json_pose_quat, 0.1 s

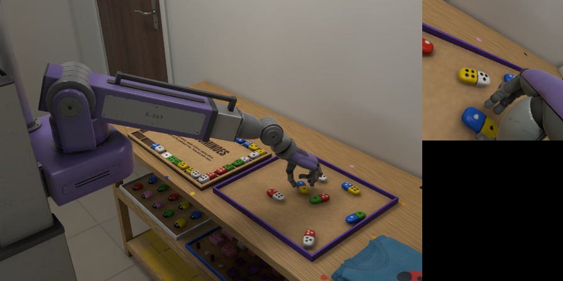R 606 -257 38, 0 0 -100, 89 -46 0, 36, tips 15 21 122, 24 72 123, 6 72 123, -9 32 78, -18 33 70. Base. Camera -303 -1089 883, 50 72 -49, 80 -60 -6
{"arm": {"position": [0.606, -0.257, 0.038], "rotation": [0.000, 0.854, 0.519, -0.001], "gripper": 0.036, "thumb": [0.015, 0.021, 0.122], "index": [0.024, 0.072, 0.123], "middle": [0.006, 0.072, 0.123], "ring": [-0.009, 0.032, 0.078], "little": [-0.018, 0.033, 0.070]}, "base": [0.000, 0.000, 0.000]}

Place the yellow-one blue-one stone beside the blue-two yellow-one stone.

{"arm": {"position": [0.606, -0.257, 0.025], "rotation": [0.000, 0.857, 0.516, -0.002], "gripper": 0.026, "thumb": [0.015, 0.026, 0.122], "index": [0.024, 0.067, 0.123], "middle": [0.006, 0.067, 0.123], "ring": [-0.009, 0.031, 0.077], "little": [-0.018, 0.033, 0.071]}}
